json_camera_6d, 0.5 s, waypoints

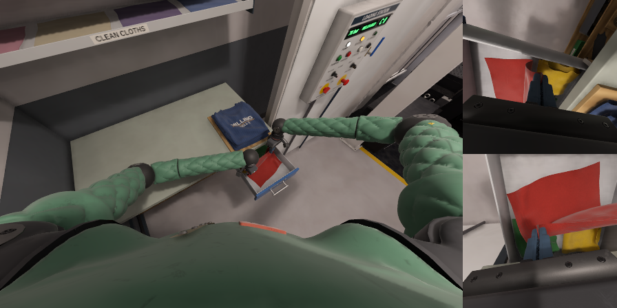R 264 -20 1016, -3 65 76, -73 50 -46, 2. L 94 91 958, 1 35 94, -60 -75 28, 2. Base. Head 0 58. Camera 1665, 0 -52 -85
{"right": {"position": [0.264, -0.020, 1.016], "rotation": [0.681, 0.573, -0.456, -0.731, 0.503, -0.460], "gripper": 0.002}, "left": {"position": [0.094, 0.091, 0.958], "rotation": [-0.802, 0.563, -0.201, -0.597, -0.751, 0.282], "gripper": 0.002}, "base": [0.000, 0.000, 0.000], "head": [-0.002, 1.013]}

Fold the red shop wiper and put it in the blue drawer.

{"right": {"position": [0.249, -0.025, 1.048], "rotation": [0.636, 0.699, -0.328, -0.759, 0.491, -0.428], "gripper": 0.003}, "left": {"position": [0.081, 0.083, 0.982], "rotation": [-0.808, 0.551, -0.208, -0.588, -0.780, 0.213], "gripper": 0.003}, "base": [0.000, 0.000, 0.000], "head": [-0.003, 1.010]}
